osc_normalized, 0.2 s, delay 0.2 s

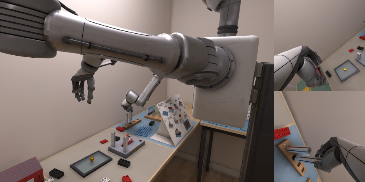R 737 -368 943, -1 -69 -72, 100 -1 0, 13, tips 16 37 135, 26 67 137, 8 66 138, -11 41 63. L 543 241 1198, 0 0 -100, -100 10 0, 47, tips 13 -19 134, 26 -82 136, 7 -83 136, -11 -43 71. Base. Camera -23 701 1387, 54 -82 -21, -83 -55 2

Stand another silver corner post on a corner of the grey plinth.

[-0.002, 0.003, 0.017, 0.000, 0.001, -0.028, 1.00, 0.000, 0.000, 0.000, 0.000, 0.000, 0.000, 0.000, 0.000, 0.000, 0.000, 0.000, 0.000, 0.000, 0.000, 0.000, 0.000, 0.000, 0.000, 0.09, 0.000, 0.000, 0.000, 0.000, 0.000, 0.000, 0.000, 0.000, 0.000, 0.000, 0.000, 0.000, 0.000, 0.000, 0.000]
